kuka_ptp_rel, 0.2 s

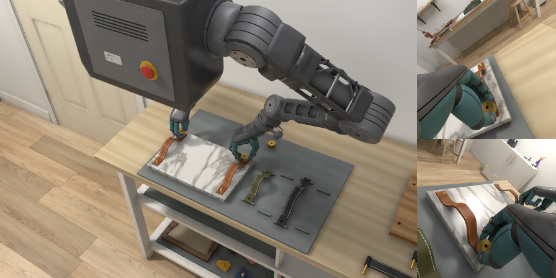R joints 27 52 -84 108 76 -45 -72, 220 -124 54, -1 -1 -100, -44 90 0, 20, tips 15 29 124, 24 63 125, 6 64 125, -10 42 56. L joints 43 38 -97 100 81 -74 -112, 219 134 55, 1 -1 -100, 99 11 1, 19, tips 16 -29 124, 24 -63 125, 6 -64 125, -10 -43 56. Torso joints 553. Base. Camera -665 -621 1094, 59 43 -69, 54 -84 -6

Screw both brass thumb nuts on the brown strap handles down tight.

R: PTP_REL {A1 -6.80, A2 3.26, A3 3.59, A4 3.54, A5 -13.44, A6 10.23, A7 22.30}
R: GRIP(5.0)
R: SET_thumb({thumb_x -0.1, thumb_y 0.9, thumb_z -0.5})
R: SET_index({index_x -0.4, index_y -1.2, index_z 0.1})
R: SET_middle({middle_x 0.0, middle_y -1.4, middle_z -0.3})
L: PTP_REL {A1 3.41, A2 -5.13, A3 -5.23, A4 -0.99, A5 -3.23, A6 -6.58, A7 -9.87}
L: GRIP(4.5)
